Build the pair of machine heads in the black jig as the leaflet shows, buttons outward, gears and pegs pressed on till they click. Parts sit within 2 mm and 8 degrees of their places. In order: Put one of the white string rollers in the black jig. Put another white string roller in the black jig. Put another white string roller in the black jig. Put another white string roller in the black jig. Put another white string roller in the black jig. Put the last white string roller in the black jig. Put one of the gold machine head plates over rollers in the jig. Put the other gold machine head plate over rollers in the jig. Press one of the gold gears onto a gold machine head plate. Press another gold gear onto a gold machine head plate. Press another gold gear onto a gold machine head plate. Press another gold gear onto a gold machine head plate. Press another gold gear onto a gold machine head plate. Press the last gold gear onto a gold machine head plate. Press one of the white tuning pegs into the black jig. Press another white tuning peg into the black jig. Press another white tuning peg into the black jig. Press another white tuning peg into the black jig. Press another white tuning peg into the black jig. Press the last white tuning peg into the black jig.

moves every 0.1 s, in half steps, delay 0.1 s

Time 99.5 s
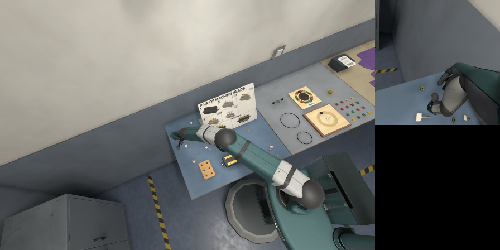C560 R441784371503600495422505562014t517527606i517567608m506544574e517671319

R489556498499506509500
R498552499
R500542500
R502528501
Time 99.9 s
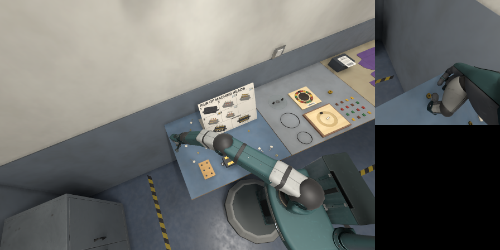C560 R437795371494600494427500568014t517527606i517567608m506544574e516684319

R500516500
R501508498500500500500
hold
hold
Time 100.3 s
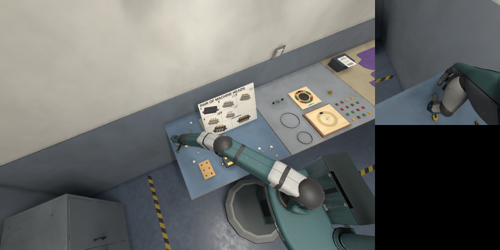C560 R437799371494600494427500568014t517527606i517567608m506544574e516687319

hold
R512506503500502500500
R521514504
R517516504500502500500
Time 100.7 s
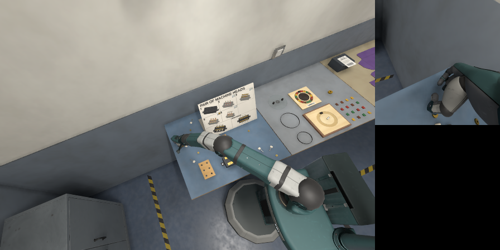C560 R439800371494600494427500568014t517527606i517567608m506544574e517686319

R506518502
R500514500
R500510500
R502504501
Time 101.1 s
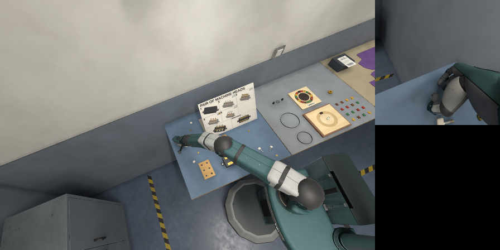C560 R440803371494600494427500569014t517527606i517567608m506544574e517689320

hold
R500500500
Rt501504500i501495500
hold
Ri500495500
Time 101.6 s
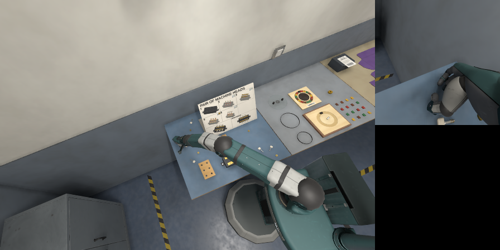C560 R441804371494600494428500569012t517528606i518566608m506544574e517689320

Rt500502500i500495500
Rt500502500i500495500
Rt500502500i501495500
Rt500503500i501495500
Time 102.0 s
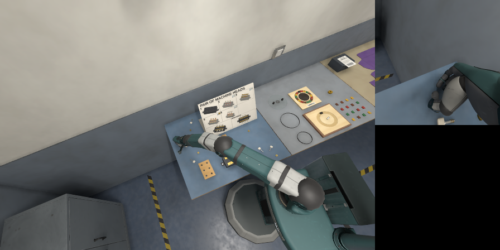C560 R441804371494600494428500569004t518532606i518559608m506544574e517689320

Rt500503500i501495500
Rt500503500i500495500
Rt500503500i500496500
Rt500503500
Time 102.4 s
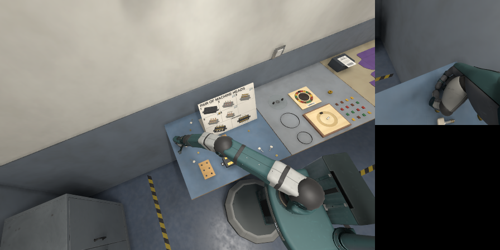C560 R441804371494600494428500569000t518535607i519554608m506544574e517689320

Rt500504500
Rt500504500
Rt500504500
Rt500500499
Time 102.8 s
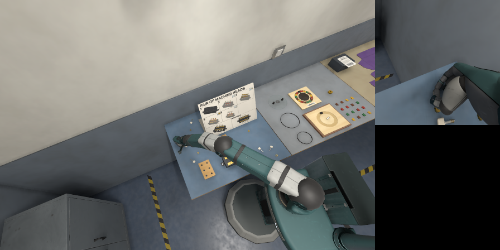C560 R441804371494600494428500569000t518539607i519552608m506544574e517689320

Rt500502498i501497498m500500499
Rm500500497
Ri500496498m500500498
Rt500499500i499501500
Rt500493501i499510500m500500501
Rt500490501i498515500m500500502
Rt500489500i498514500
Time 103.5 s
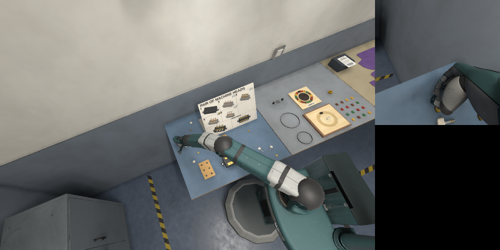C560 R441804371494600494428500569000t518536606i519556607m506544572e517689320

Rt500493500m500500502
hold
hold
R500498500
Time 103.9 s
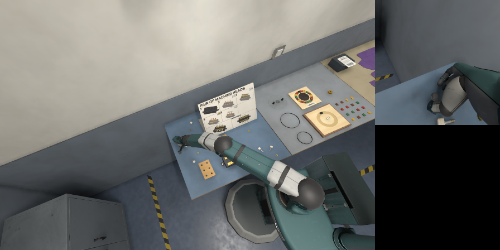C560 R441804371494600494428500569013t518527607i517567608m506544575e517689320

R500488500
R500478500
R500476500
R501482498
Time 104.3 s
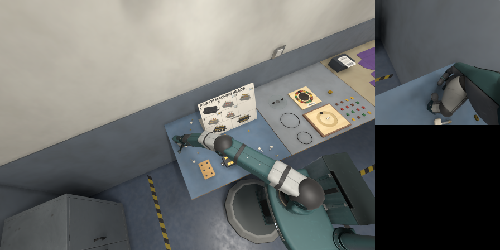C560 R441800371494600494428500569013t518527607i517567608m506544575e517685320

R500488500
R500492500
hold
R500498500
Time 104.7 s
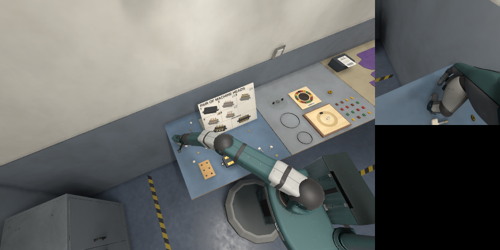C560 R441798371494600494428500569013t518527607i517567608m506544575e517683320

hold
hold
R500504500
R500506500
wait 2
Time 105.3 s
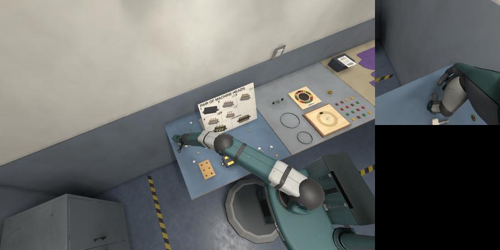C560 R441799371494600494428500569013t518527607i517567608m506544575e517684320

hold
R518500498503498499500
R538502497505494496500
R551500495506494494500
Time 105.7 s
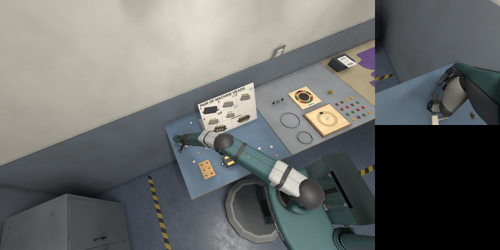C560 R445799371495600496426500567013t518527607i517567608m506544575e518681321

R554500495506494494500
R545502496506494494500
R533502498503496495500
R520500499502498497500
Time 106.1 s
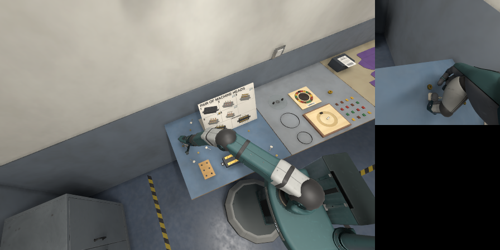C560 R455799370499600500423499564013t518527607i517567608m506544575e519675322

R513500499501498498500
hold
hold
R500500500
hold
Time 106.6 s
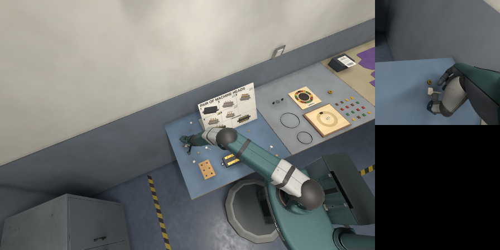C560 R456799370500600500423500564013t518527607i517567608m506544575e520674323

R501502498
R501512496
R498524492500498500500
R493520488
R490510486500498500500
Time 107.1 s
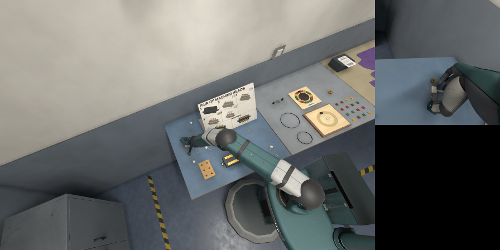C560 R456802369500600500422500563013t518527607i517567608m506544575e519676323

R489504483500496500500
R488500485
R488488490499500502500
R488476497496504502500
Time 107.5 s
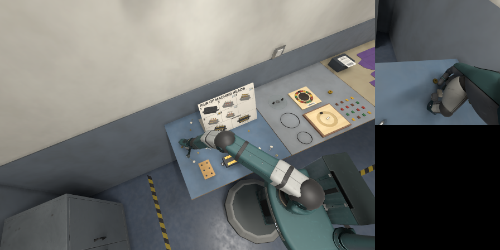C560 R453802366499600500421499562013t518527607i517567608m506544575e518677321

R480478501494508506500
R472488503491512506500
R474496502491512506500
R484496502495508504500
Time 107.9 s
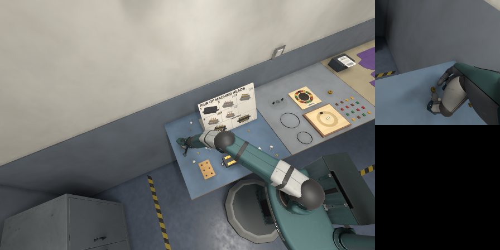C560 R448799366495600494426500568013t518527607i517567608m506544575e517677320

R494498501
hold
hold
hold
R502506504
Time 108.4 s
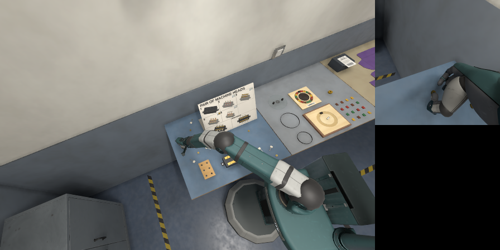C560 R447799366495600494427500569013t518527607i517567608m506544575e517677320

R506514506502502501500
R504518505
R501516503
R500514500500500500500
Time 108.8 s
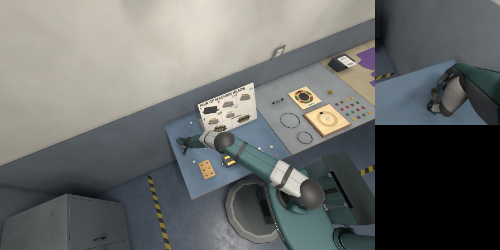C560 R448801367494600494428500569013t518527607i517567608m506544575e517680320

R501510498
hold
hold
R500500500t500505500i501495500
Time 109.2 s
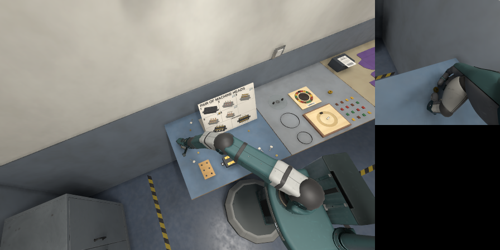C560 R448804367494600494428500569013t518527607i517567608m506544575e517682320

hold
Ri501495500
Ri500495500
Rt500501500i500495500
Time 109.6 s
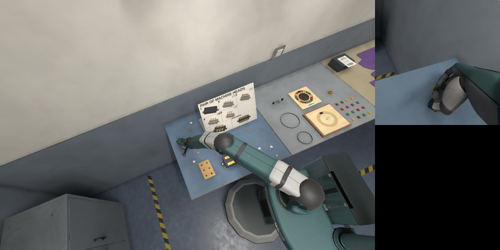C560 R448804367494600494428500569006t518532607i518562608m506544575e517682320

Rt500501500i500495500
Rt500503500i501495500
Rt500500499i500499500
Rt500501498i500498498m500500499
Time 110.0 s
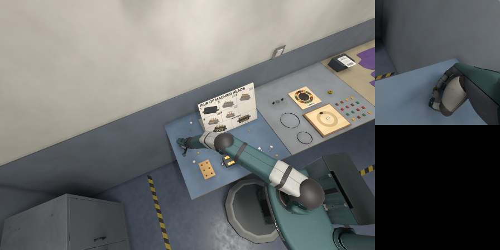C560 R448803367494600494428500569003t518533607i518558608m506544575e517682320

Rt500502498i500497498m500500497
hold
Rt501503499m500500497
Ri501497499m500500497
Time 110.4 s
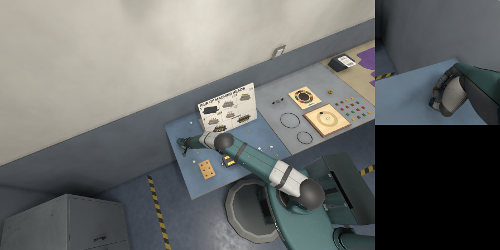C560 R448803367494600494428500569002t517534606i518557608m507544572e517682320

Rm500500497
Rm500500497
R500498500
R500478500t500502499i500496498m500500497
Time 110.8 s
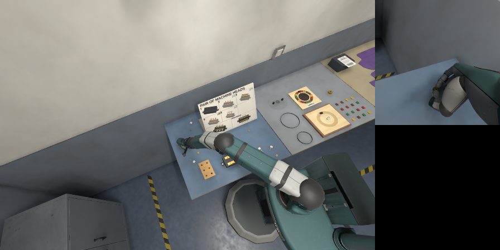C560 R448803367494600494428500569002t518534606i519558608m507544568e517681320

R500456500
R509438501
R523432501500502500500t500503499i501496498m500501498
R554454502498506499500
